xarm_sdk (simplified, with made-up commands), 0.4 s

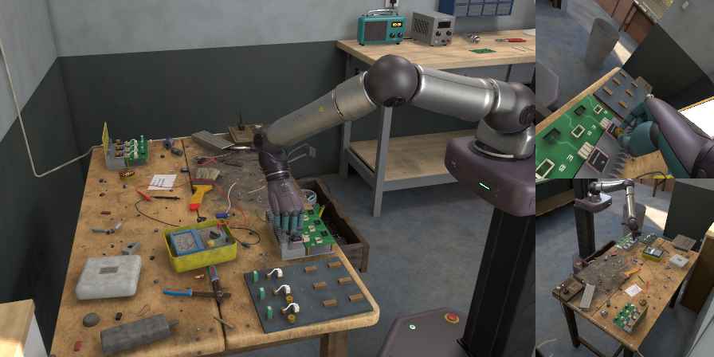R 559 -65 59, 0 0 -100, -12 99 0, 0, tips 12 36 123, 17 58 125, 7 44 73, -10 41 66, -21 40 59. Base. Camera 860 867 714, -22 -86 -46, -97 25 -1
arm.set_servo_cartesian([559.2, -64.9, 59.1, 179.8, -0.2, -173.4])
arm.set_gripper_position(0)
arm.move_thumb(12.1, 36.4, 123.4)
arm.move_index(17.0, 58.2, 125.0)
arm.move_middle(6.8, 44.4, 73.3)
arm.move_ring(-9.6, 40.8, 65.9)
arm.move_little(-21.2, 39.9, 59.2)
base.move(0.0, 0.0, 0.0)

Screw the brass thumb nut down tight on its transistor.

arm.set_servo_cartesian([558.0, -65.6, 59.1, 179.9, -0.3, -173.4])
arm.set_gripper_position(87)
arm.move_thumb(15.7, 29.2, 123.7)
arm.move_index(15.3, 64.7, 125.0)
arm.move_middle(6.8, 44.3, 73.3)
arm.move_ring(-9.7, 40.8, 65.6)
arm.move_little(-20.8, 39.9, 58.8)
base.move(-0.1, 0.0, 0.0)
